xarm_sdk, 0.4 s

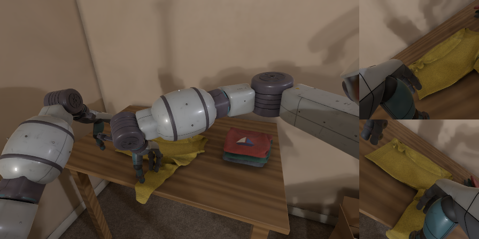R 680 230 50, -11 9 -99, 76 -64 -15, 54, tips 21 21 153, 30 95 155, 6 95 154. L 856 363 111, -1 1 -100, -80 60 1, 56, tips 22 -20 153, 30 -96 154, 6 -97 154. Base. Camera 139 238 551, 85 -23 -48, -29 -96 -5
right.set_servo_cartesian([679.8, 230.3, 49.9, -171.5, 0.1, 50.0])
right.set_gripper_position(386)
right.move_thumb(21.0, 21.0, 153.3)
right.move_index(30.0, 95.4, 154.9)
right.move_middle(5.9, 95.3, 154.1)
left.set_servo_cartesian([856.2, 363.2, 111.4, 179.3, 0.4, -127.2])
left.set_gripper_position(401)
left.move_thumb(21.5, -19.9, 153.3)
left.move_index(30.3, -96.4, 154.4)
left.move_middle(5.6, -96.5, 154.4)
base.move(0.0, 0.0, 0.0)

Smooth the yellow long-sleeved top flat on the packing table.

right.set_servo_cartesian([663.3, 264.7, 47.2, -172.5, 0.3, 45.8])
right.set_gripper_position(388)
right.move_thumb(21.2, 21.5, 153.3)
right.move_index(30.1, 95.1, 154.9)
right.move_middle(5.9, 95.4, 154.1)
left.set_servo_cartesian([856.0, 363.3, 111.1, 179.3, 0.4, -127.2])
left.set_gripper_position(405)
left.move_thumb(21.5, -20.0, 153.3)
left.move_index(30.3, -96.5, 154.3)
left.move_middle(5.7, -96.7, 154.4)
base.move(-0.1, 0.1, 0.0)
